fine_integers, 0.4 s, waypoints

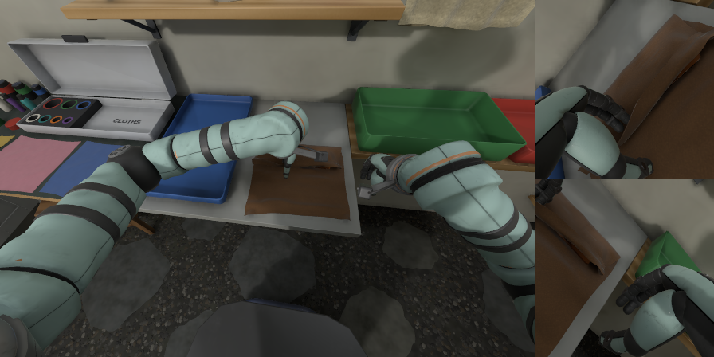R 472 -164 72, 1 0 -100, 100 1 1, 32, tips 13 17 105, 17 61 105, 4 62 106. L 527 21 36, -17 0 -99, -99 0 17, 44, tips 13 -11 104, 18 -67 105, 3 -67 105. Base. Head 9 41. Camera 213 12 455, 54 11 -83, 14 -99 -4
47228,-16381,7152,22123,22273,112,3185,1281,1696,10461,1741,6126,10525,379,6158,10561,52667,2124,3620,21373,-21293,-1843,4365,1277,-1091,10400,1797,-6711,10500,327,-6721,10478,0,0,0,1489,7194

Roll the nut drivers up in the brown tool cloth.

47231,-16381,7146,22124,22273,112,3212,1294,1674,10463,1737,6175,10594,383,6163,10558,48195,2131,3302,21351,-21280,-1876,4373,1286,-1070,10400,1794,-6720,10499,331,-6728,10474,-9,0,-1,1471,7196
